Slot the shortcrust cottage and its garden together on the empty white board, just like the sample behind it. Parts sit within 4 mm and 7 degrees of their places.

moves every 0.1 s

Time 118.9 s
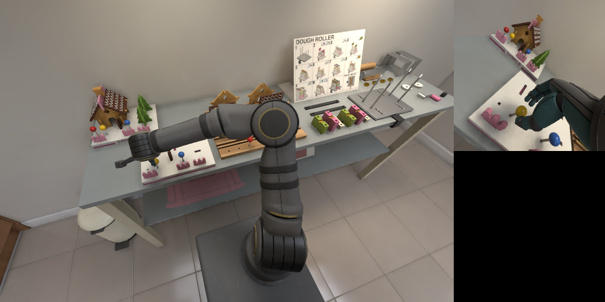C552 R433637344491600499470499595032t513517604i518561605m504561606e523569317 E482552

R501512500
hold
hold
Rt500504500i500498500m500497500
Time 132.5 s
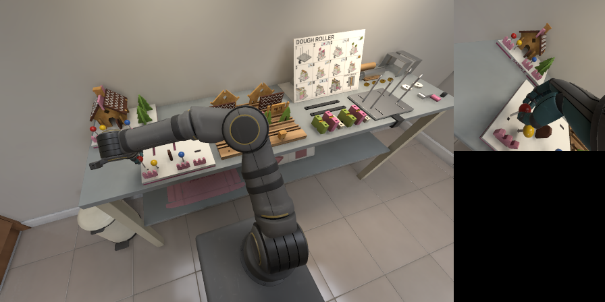C552 R421634342500600500470500595016t513525604i518553605m503553605e509570315 E482552

R504503500499500500500t500513496
R504504500499500499500
R503505500
R502505500
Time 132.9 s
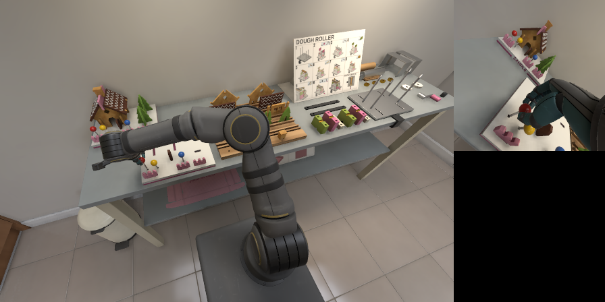C552 R422635342501600499470501595016t513525604i518553605m503553605e509570316 E482552

R502505500
R501504500
R501504500
R500504500
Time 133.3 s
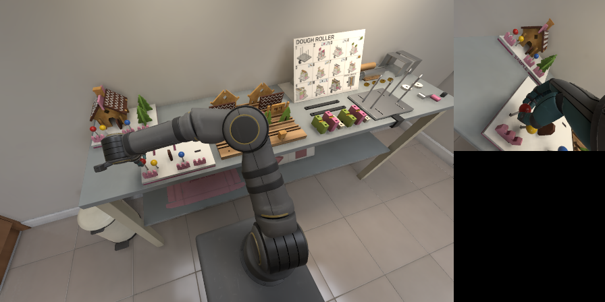C552 R422637342501600499470501595016t513525604i518553605m503553605e509571316 E482552

R501504501
R501504501
R501505501
R501505500
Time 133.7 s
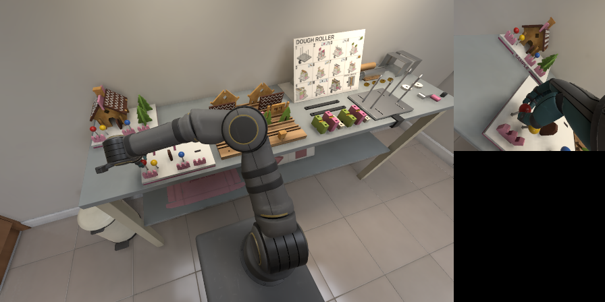C552 R422639342501600499470501595016t513525604i518553605m503553605e509571316 E482552

R501505500
hold
hold
hold
Rt500510497i499493498m501496498
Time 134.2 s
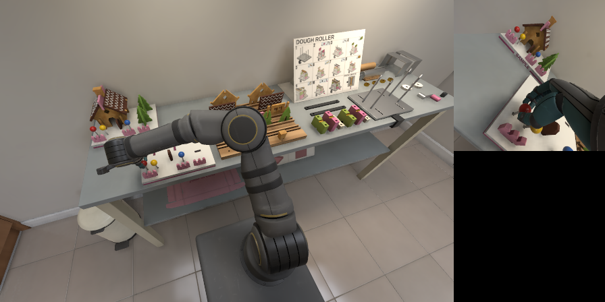C552 R422640342501600499470501595016t513525604i518553605m503553605e508571316 E482552

Rt500503499i500498499m500499499
Rt500499500i500501500m500501500
Rt500499500i500501500m500501500
Rt500499500i500502500m500502500
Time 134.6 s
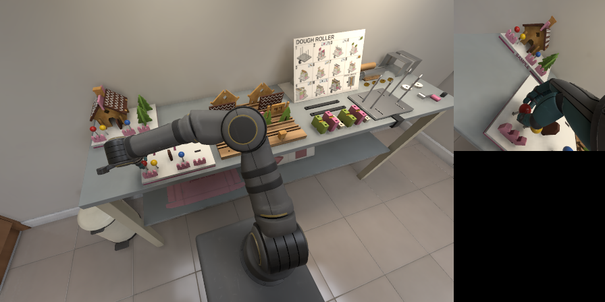C552 R422640342501600499470501595019t512523604i518555605m503555605e508571316 E482552

Rt500498500i500503500m500503500
Rt500495500i500506500m500507500
hold
Rt500496500m500504500
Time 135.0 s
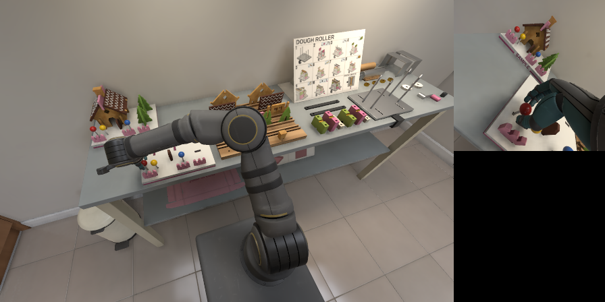C552 R422640342501600499470501595028t512519604i518560605m503561605e508571316 E482552

hold
R501498501i500501500
R501493500
R501488500
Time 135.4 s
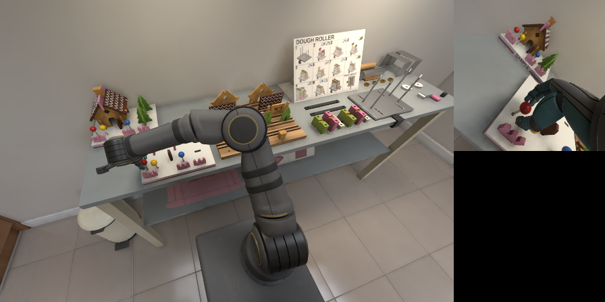C552 R422639342501600499470501595032t512517604i518561605m503562605e509571316 E482552

R501484500
R501484501
R501489501
hold
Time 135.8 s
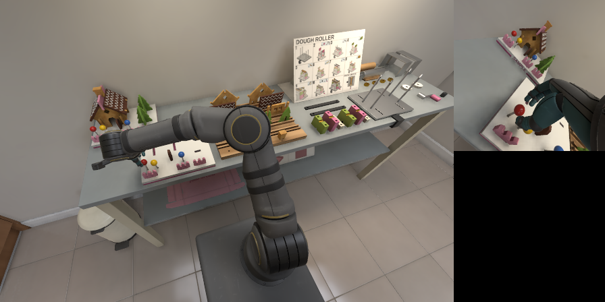C552 R423634342501600499470501595032t512517604i518561605m503562605e509570315 E482552

R500498500
hold
hold
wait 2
R500501502498500500500e501505505
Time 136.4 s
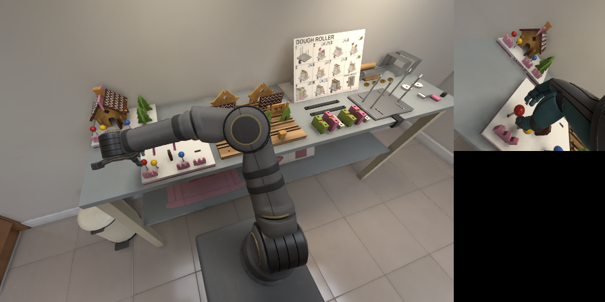C552 R422634342501600499470501595032t512517604i518561605m503562605e509569315 E482552

R500502504496500500500
R500507505494500500500
R500511505493500499500
R500515503
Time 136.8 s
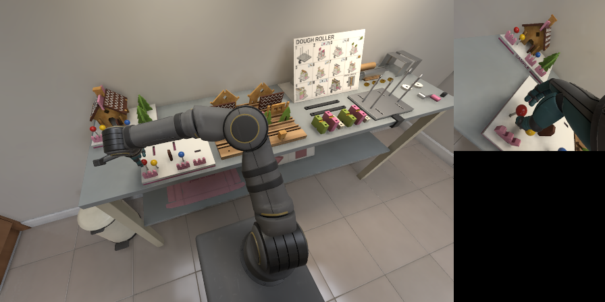C552 R422637343502600492470508595032t512517604i518561605m503562605e509572318 E482552

R500514501
R501509500
hold
hold
